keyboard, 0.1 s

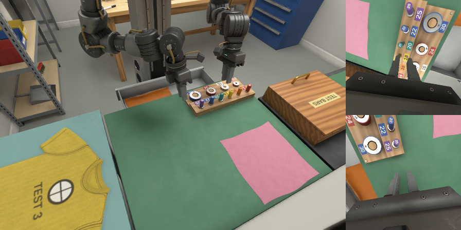R 51 487 512, 22 96 -15, 38 -23 -89, 20. L 240 486 617, 3 97 -23, -43 22 88, 20. Base. Camera 1406, 2 76 65, 100 -2 0

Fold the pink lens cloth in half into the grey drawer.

R> d13 r5 s11 j1 L> d13 r4 s13
